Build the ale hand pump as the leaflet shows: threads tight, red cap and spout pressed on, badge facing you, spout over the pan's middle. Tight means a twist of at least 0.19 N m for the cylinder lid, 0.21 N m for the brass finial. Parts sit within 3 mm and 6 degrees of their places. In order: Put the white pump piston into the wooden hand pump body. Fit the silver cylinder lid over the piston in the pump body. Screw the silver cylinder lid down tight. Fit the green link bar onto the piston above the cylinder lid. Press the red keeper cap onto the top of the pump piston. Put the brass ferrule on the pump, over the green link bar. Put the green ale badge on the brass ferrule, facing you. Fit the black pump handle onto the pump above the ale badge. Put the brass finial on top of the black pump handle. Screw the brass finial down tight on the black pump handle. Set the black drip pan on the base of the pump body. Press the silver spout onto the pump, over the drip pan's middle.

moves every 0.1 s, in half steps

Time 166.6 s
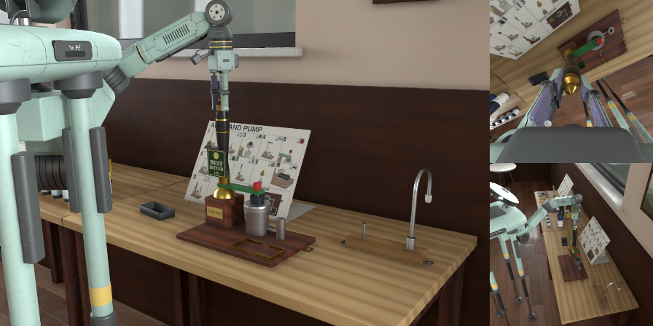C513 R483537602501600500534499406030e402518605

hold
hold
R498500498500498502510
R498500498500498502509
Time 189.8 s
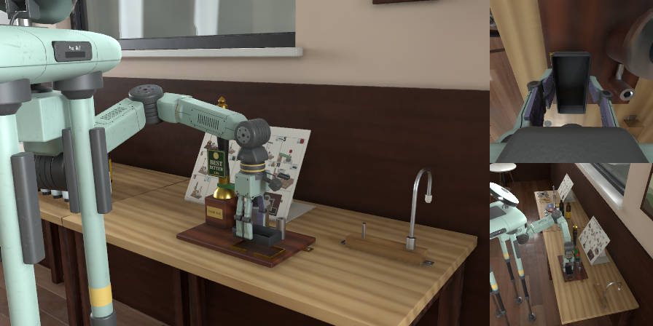C513 R503612555499600500563500578057e429537606

hold
hold
R500500502
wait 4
R500502498
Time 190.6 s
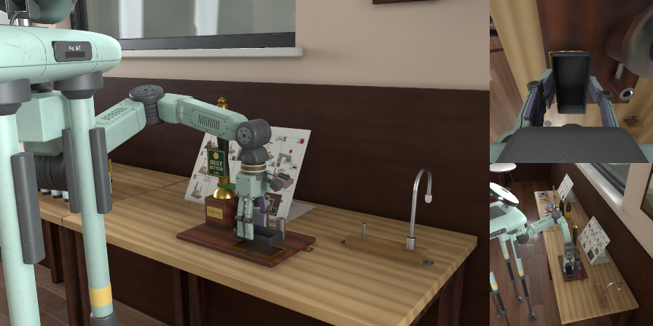C513 R503612555500600500563500578057e430537606

R501506494500500502500
R499508492
R499508492
R501508492
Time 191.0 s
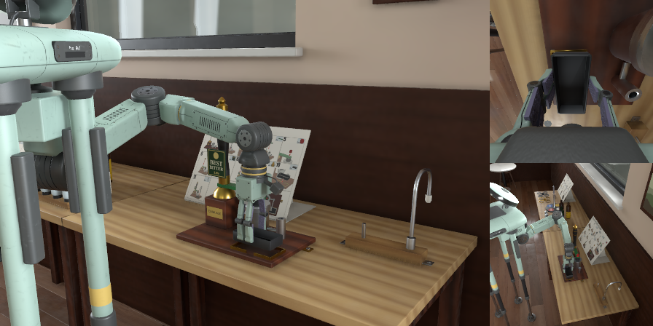C513 R503614554499600500563501578057e431538605

R501508494500500502500
R501508494
R500510496
R500512498
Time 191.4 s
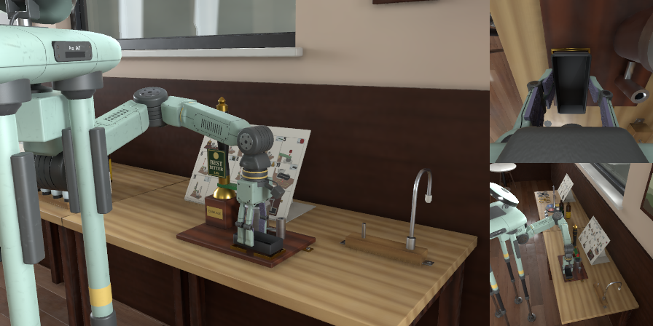C513 R503616553498600500563501578057e433539605

R500512500
R500510500
R500510500
R500508500
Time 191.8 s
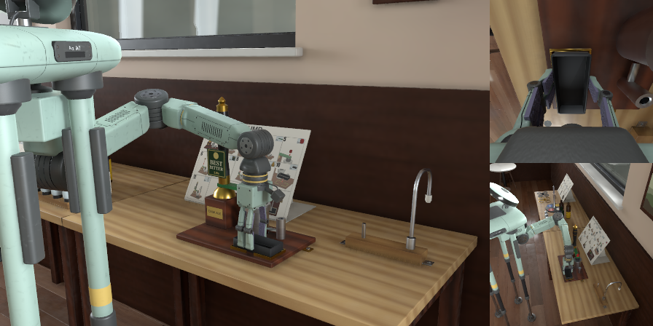C513 R504618553498600500563502578057e433540605

R500504500
R498502500
hold
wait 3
R500500502
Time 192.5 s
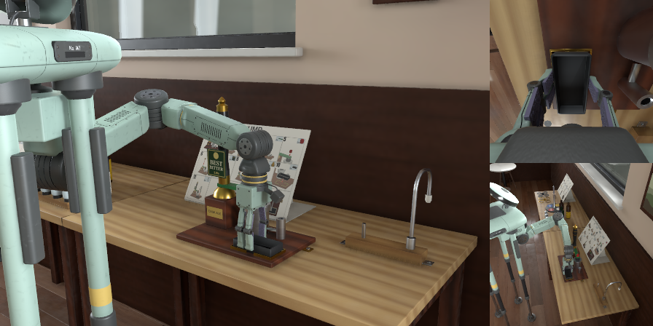C513 R503618553498600500563501578057e433540605

R498500502
R498500502
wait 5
R498502502
hold
hold
R500500500500500500500
hold
hold
hold
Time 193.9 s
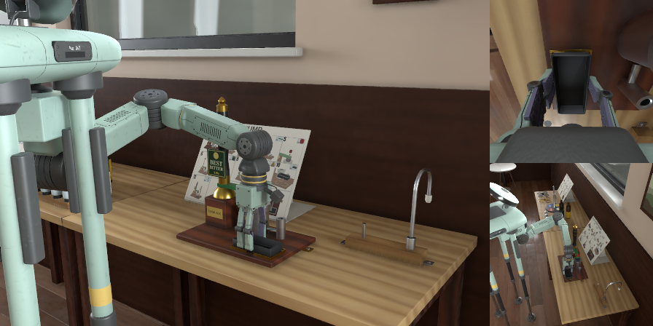C513 R503618553498600500563501578057e432540606

R500500500500500500517
hold
hold
hold
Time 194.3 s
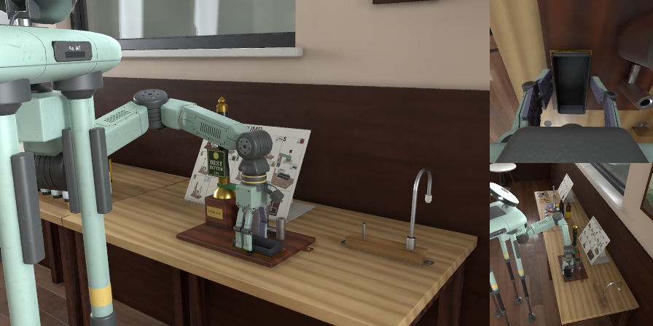C513 R503618553498600500563501578072e432540606

hold
hold
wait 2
R500496500
R500488502502502502500
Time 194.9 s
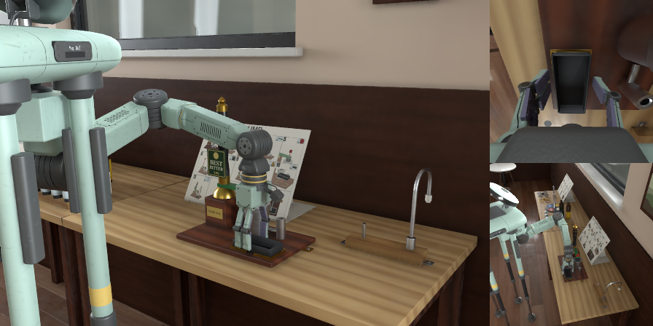C513 R503618553498600500563501578075e432540606

R504478502502508502500
R510466503500514500465
R518454504498522500500
R526444506500530500500
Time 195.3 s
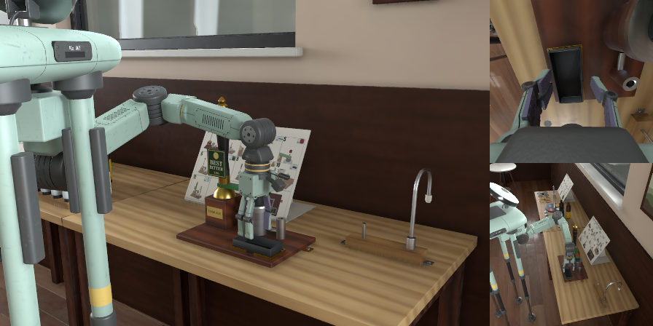C513 R506610554498600500572502569064e433538605

R534438507500540500500
R541434510500548500500
R545434512500554500500
R547434512500556498500
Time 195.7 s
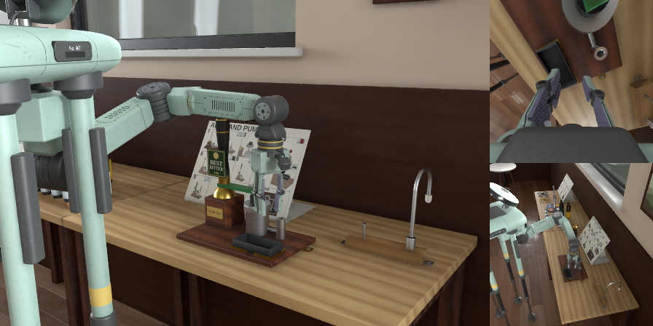C513 R515595556498600501592502539040e437535601

R547432512500556498500
R545432510500556500500
R547434512500558500500
R547436512500556498500
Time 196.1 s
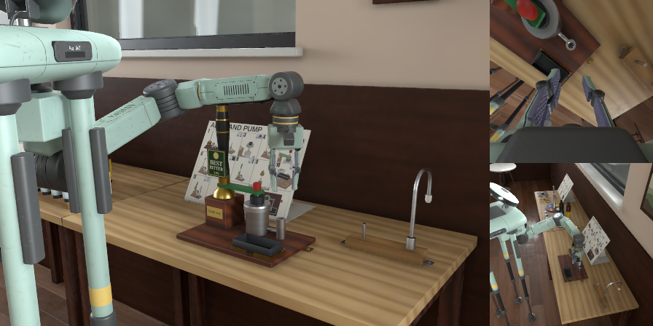C513 R525581559499600501600501499040e443533596

R547432512500558498500
R547432510500558500500
R545436510500556500500
R541444510500550498500
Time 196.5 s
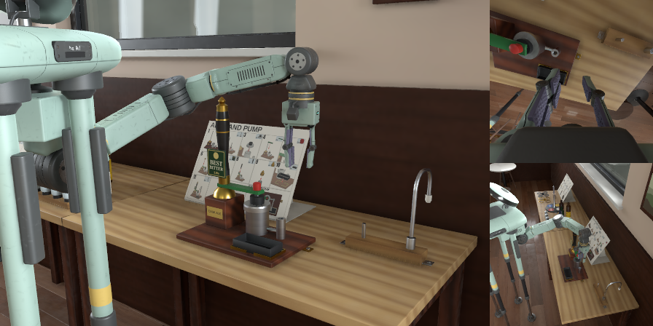C513 R534567561499600500591501459040e451530588

R535450509500542498500
R528460506502532498500
R518474504502522500500
R512486503500514500500
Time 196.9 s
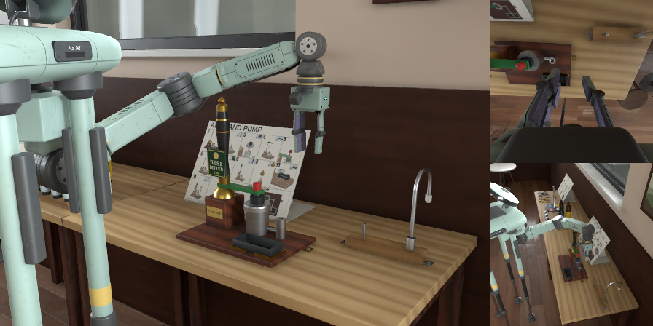C513 R539559562499600501580501440040e456528581

R506494503
hold
hold
B500499500
B499495500
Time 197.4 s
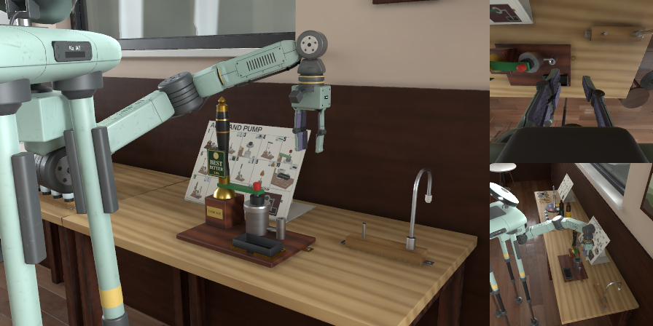C513 R540559563499600500579501439040e457527580

B498489500
B497483500
B497477500
B496472500
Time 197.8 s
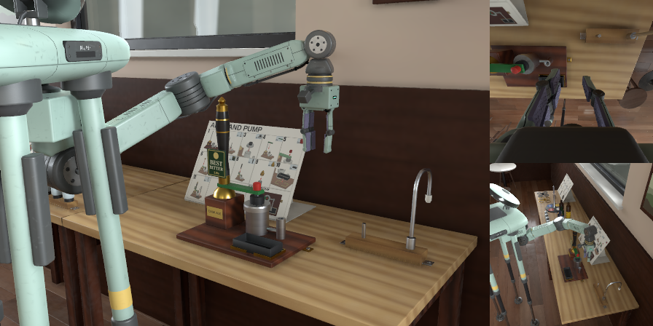C513 R546559560500600500579501439040e463527578

B495468500
B494465500
B494462500
B494459500
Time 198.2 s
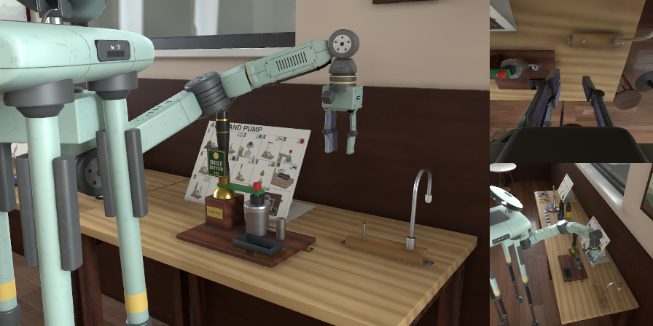C513 R560559556500600500579501439040e477527573

R502500500 B494457500
B494456500
B494457501
B493459501
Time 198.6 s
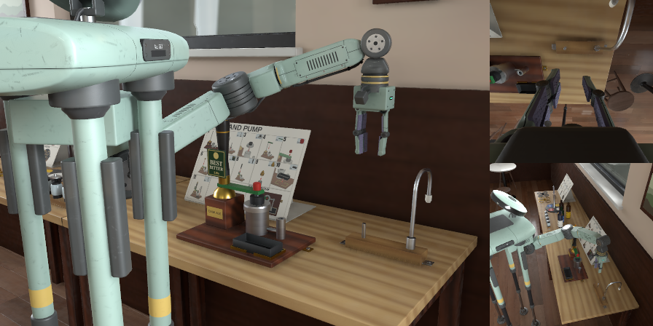C513 R578559550499600501579501439040e495527568

B493460500
B494463500
B495467500
B496471500
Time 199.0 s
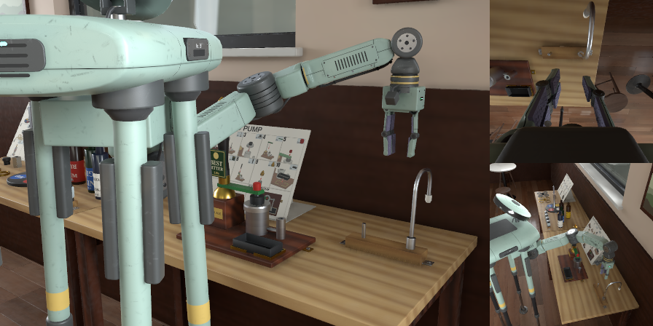C513 R593559545499600501579501439040e510527562

B497476500
B497481500
B498486500
B499492500
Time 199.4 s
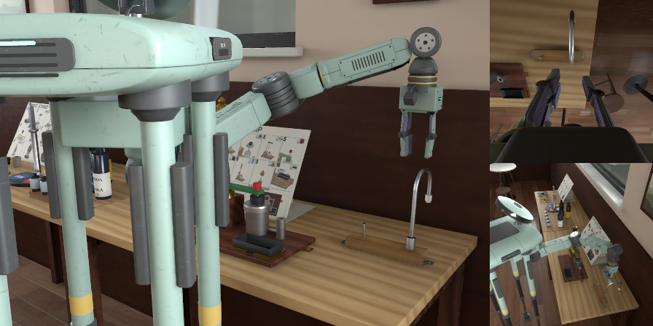C513 R601559542499600501579501439040e518527559

hold
hold
hold
hold
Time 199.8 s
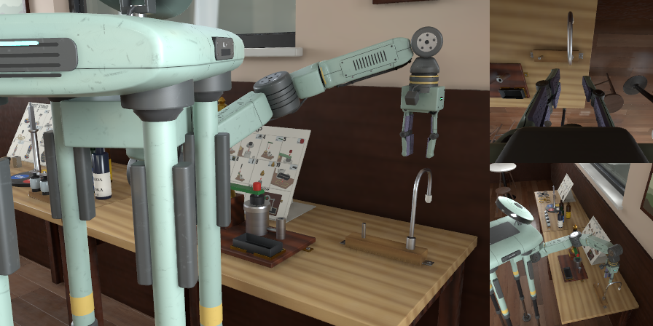C513 R602559542499600500579501439040e519527559

hold
R502500502
hold
R504500502
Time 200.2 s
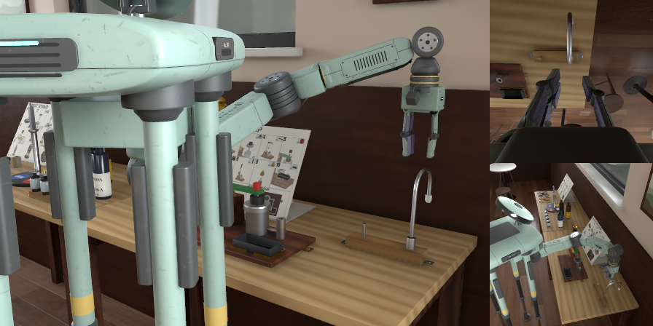C513 R602559542499600500579501439040e519527559

hold
R502500502498498498500
hold
R500500502500500500500
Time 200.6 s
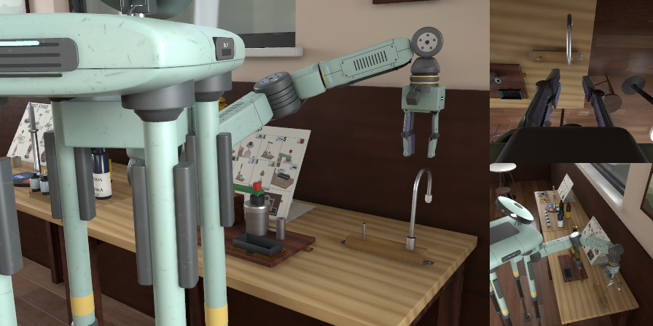C513 R603559542500600500580499440040e519528559

hold
hold
hold
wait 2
R500506502
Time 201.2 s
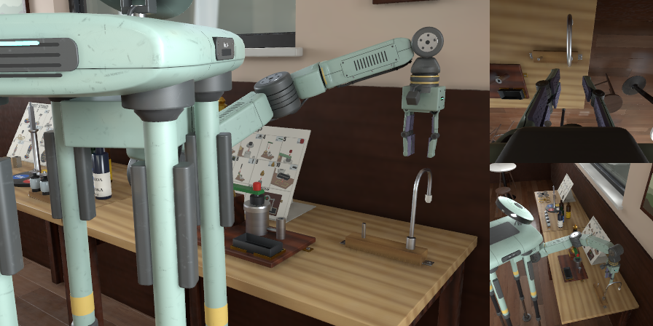C513 R603559543500600500579500439040e519527559

R500516504498500502500
R501528506496500504500
R501538508494502503500
R499544508494502503500
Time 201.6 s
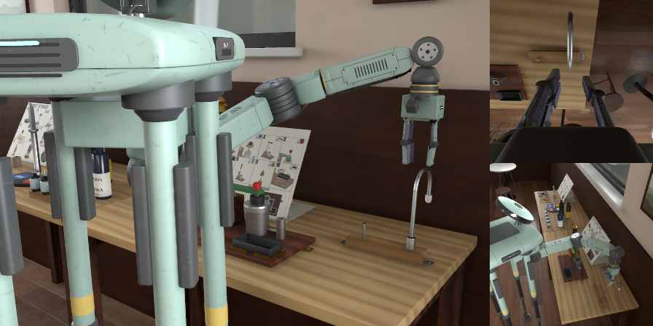C513 R603565544498600497579500439040e519531561

R499546508496502504500
R502546504
R502544502
R500542500
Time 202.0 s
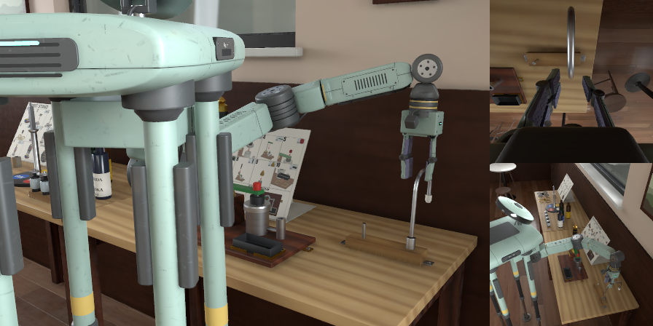C513 R603575545496600496579500438040e519536564

R498540500
R498534500
R500528500
R502520500
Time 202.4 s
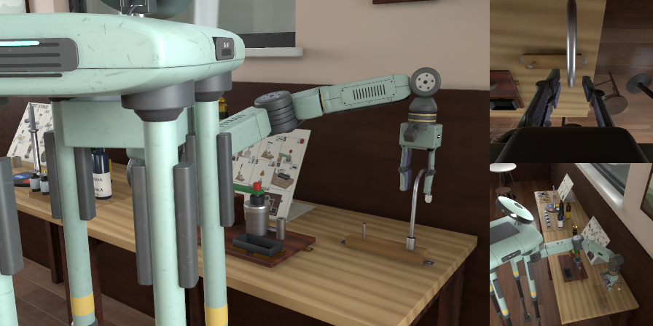C513 R603582545496600496579500438040e518539566

R500512500
R500506500
hold
hold
R500500500500500500461
